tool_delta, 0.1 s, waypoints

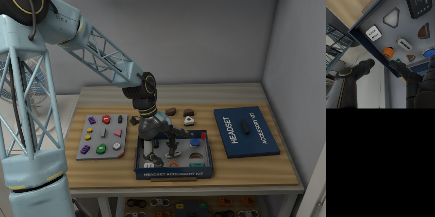R -19 829 766, 26 94 -22, 62 1 78, 40, tips 0 -29 176, 30 125 156, 0 34 178, -30 125 157. Base. Camera 943, -2 63 78, 100 3 0

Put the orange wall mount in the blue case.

R495505497477509449507t500492501i500499500m500499500r500500500 B499500501
